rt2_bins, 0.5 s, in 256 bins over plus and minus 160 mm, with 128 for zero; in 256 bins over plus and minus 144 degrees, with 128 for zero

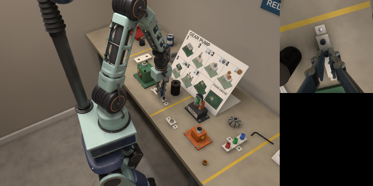R 339 160 905, 0 0 -100, -99 -13 0, 12. Base. Camera -48 -648 1805, 22 67 -71, 93 -37 -6

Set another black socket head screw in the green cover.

0 128 128 141 128 128 128 255 128 128 128
